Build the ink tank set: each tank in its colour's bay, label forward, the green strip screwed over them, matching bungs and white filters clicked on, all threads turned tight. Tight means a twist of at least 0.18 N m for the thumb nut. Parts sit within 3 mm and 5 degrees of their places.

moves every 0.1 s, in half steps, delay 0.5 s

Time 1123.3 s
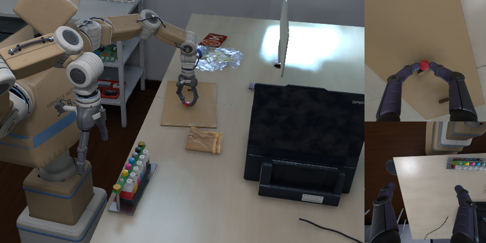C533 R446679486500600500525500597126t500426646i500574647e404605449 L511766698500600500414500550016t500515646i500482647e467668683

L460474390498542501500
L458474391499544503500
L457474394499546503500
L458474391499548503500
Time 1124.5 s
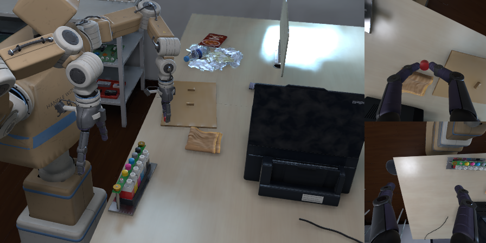C533 R446679486500600500525500597126t500426646i500574647e404606449 L488749635501600500482500598016t500515646i500482647e469658682

L459482396498546501500e529470379
L459488393500546500500e520484373
L459494396500544500500e510494379
L460496395498542501500
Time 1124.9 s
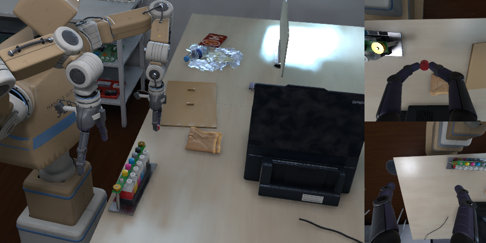C533 R446679485500600500525500597126t500426646i500574647e404606449 L480744613501600500520500598016t500515646i500482647e482652663

L459498393498540501500t500496499i500508497
L459500393498536501500
L461500399498532501500
L466502415498530501500
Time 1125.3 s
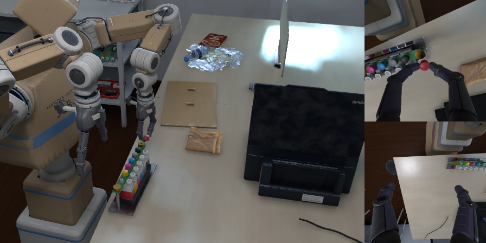C533 R446679485500600500525500597126t500426646i500574647e404606449 L471741590501600501552499585016t500515646i500482647e489646635

L474502438499524498500
L485500467499514498500
L495498492
hold
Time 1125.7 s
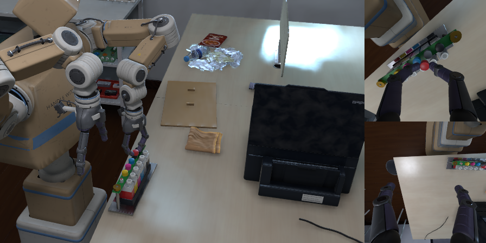C533 R446679485500600500525500597126t500426646i500574647e404606449 L463741567500600500574500568016t500515647i500483646e487646610

hold
hold
hold
L499498506
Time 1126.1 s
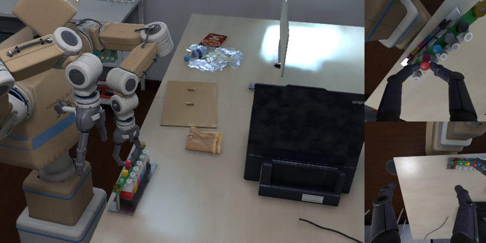C533 R446680485500600500525500597126t500426646i500574647e404606449 L459742555500600501583499556016t500516647i500483646e482648596

hold
hold
hold
B500499500
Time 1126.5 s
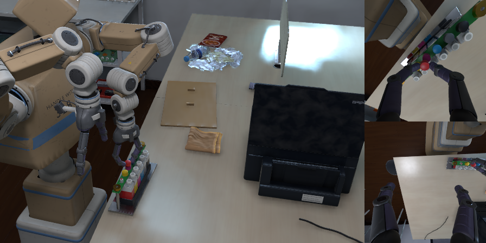C533 R446680485500600500525500597126t500426646i500574647e404606449 L459742556500600500583500556016t500516647i500483646e482648596

B500491500
B499477500
B499465499
B499464499
B500473499
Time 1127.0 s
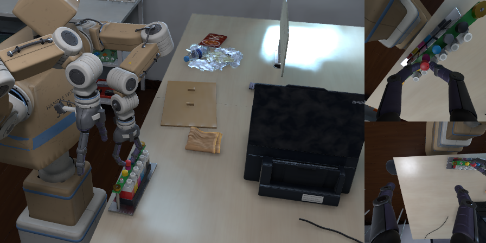C533 R446679485500600500525500597126t500426646i500574647e404606449 L459742556500600500583500556016t500516647i500483646e482648597

hold
hold
hold
hold
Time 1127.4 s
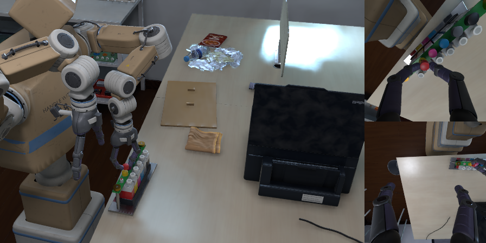C533 R444679478500600500525500597126t500426646i500574647e401606441 L457742549500600500583500556016t500516647i500483646e480648588

hold
hold
hold
hold
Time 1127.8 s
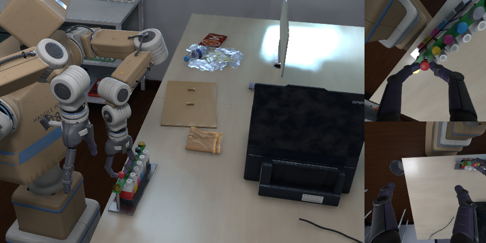C533 R442679470500600500525500597126t500426646i500574647e400605435 L455742541500600501583499556016t500516647i500483646e479648583

hold
hold
hold
hold
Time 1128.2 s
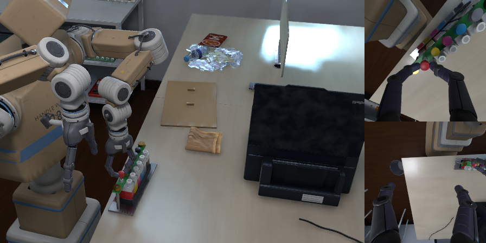C533 R442680470500600500525500597126t500426646i500574647e400606434 L455742541500600501583499556016t500516647i500483646e478648582

hold
hold
L498506504
L497514502
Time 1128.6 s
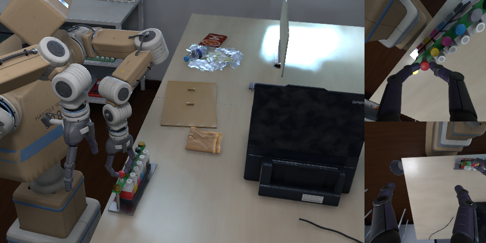C533 R442679470500600500525500597126t500426646i500574647e400606434 L455742541500600500583500556016t500516647i500483646e478648582

L498516501
L498514501
L499510503498500501500
L498508504t500494498i500506499
L498508504
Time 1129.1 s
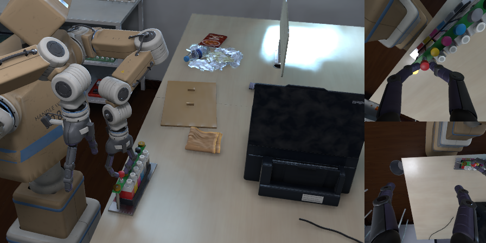C533 R442679470500600500525500597126t500426646i500574647e400606434 L455742541500600500583499556016t500516647i500483646e478648582

L498506501
L498502501
hold
hold
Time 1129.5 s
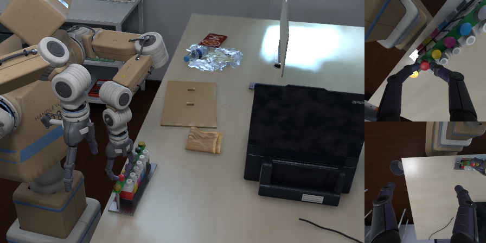C533 R442680470500600500525500597126t500426646i500574647e400606434 L455746541500600500583500556016t500516647i500483646e478651581

hold
Lt500498499i500504499
L498498501500502500500t500501500i500501500
L498498501500504500500t500502500i500498500
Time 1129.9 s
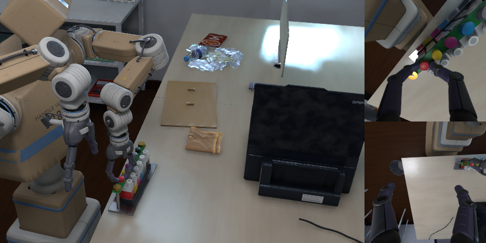C533 R442680470500600500525500597126t500426646i500574647e400606434 L455747541500600500583500556016t500515646i500482647e479652581

L499494503500506500500t500504500i500495500
L501480509501510497500t500507500i500494500
L504466514501518497500i500497499
L512464523501536494500t500503499i500500499
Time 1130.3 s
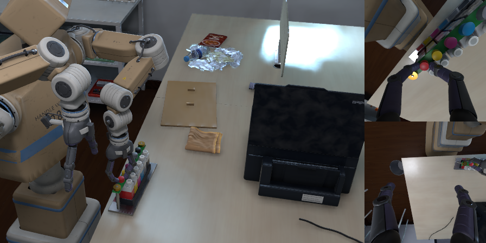C533 R442679470500600500525500597126t500426646i500574647e400606434 L455747541500600500583500556016t500515646i500482647e479652582

L518474536503554493500
L524484544503568491500
L526492547502576489500i500501500
L527496549501582487500e511480538
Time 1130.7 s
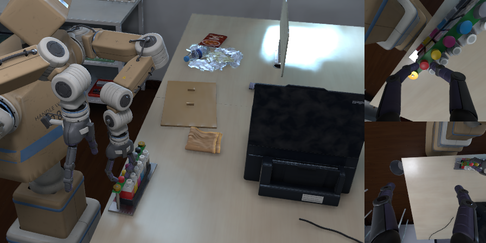C533 R442680470500600500525500597126t500426646i500574647e400606434 L455746542500600500585500552024t500519647i500478647e478651582

L527496549498588487500e512478552
L528496551496594486500
L527496552494594487500
L528496551491594489500
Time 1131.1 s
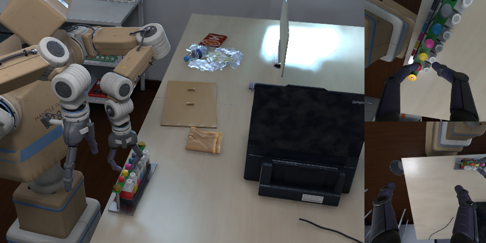C533 R442680470500600500525500597126t500426646i500574647e400606434 L459741548505600501598495518028t500522646i500478647e480644587

L528496551489594490500
L527496549489592490500
L526496547488586493500
L526496543488582496500e470522622
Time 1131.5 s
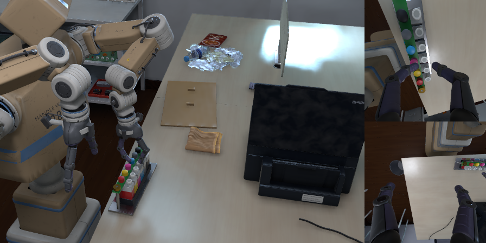C533 R442680470500600500525500597126t500426646i500574647e400606434 L465740558513599493589485457027t500522646i500479646e482641598

L524496537489576498500
L519496529490566499500
L514498522493554500500
L507496510496530501500
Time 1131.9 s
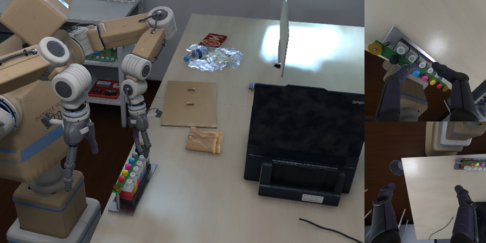C533 R442679470500600500525500597126t500426646i500574647e399606434 L471740568510597477541475412027t500522646i500479646e484645625

hold
hold
hold
hold
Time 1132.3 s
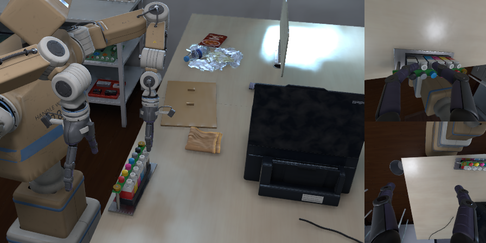C533 R442679471500600500525500597126t500426646i500574647e400606434 L476739576496594468490467406027t500522646i500479646e478648647

hold
L497498499
hold
hold
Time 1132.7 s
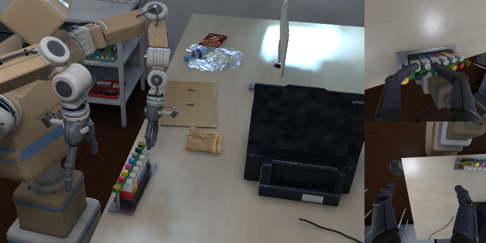C533 R442679471500600500525500597126t500426646i500574647e400606434 L477739577491594466478465409027t500522646i500479646e477649649

B496501500
B484504500
B471506500
B467507501
L494496502501502497500 B473506501
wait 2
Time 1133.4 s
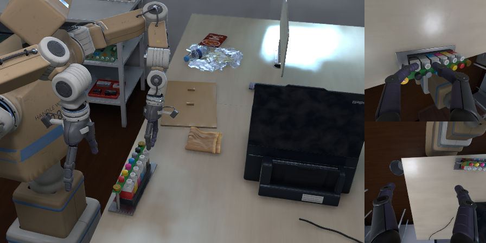C533 R441680471500600500525500597126t500426646i500574647e399606434 L476739577491594467478465409027t500522646i500479646e477649649

hold
hold
hold
hold
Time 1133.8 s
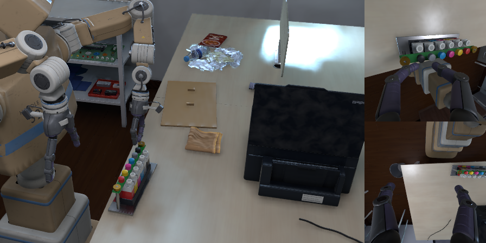C533 R428679478501600500525500597126t500426646i500574647e388606440 L464739584492594467476466409027t500522646i500479646e466649655

hold
hold
hold
hold
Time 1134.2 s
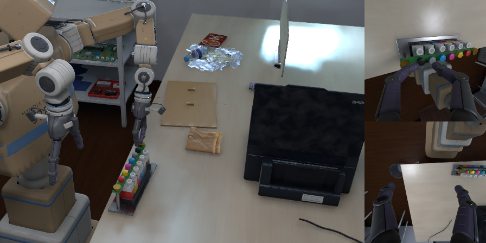C533 R431680476500600500525500597126t500426646i500574647e388606440 L466739583492594467477466409027t500522646i500479646e466649654

hold
hold
hold
hold
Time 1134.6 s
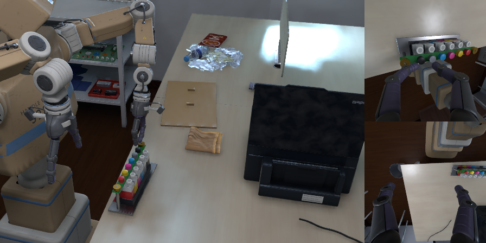C533 R430679477500600500525500597126t500426646i500574647e388606440 L465739583492594467477466409027t500522646i500479646e466649655

Lt500496501i500501501
Lt500482502i500504503
Lt500461498i500508507
Lt500446487i500506508
Lt500456484i500510505
Li500509501
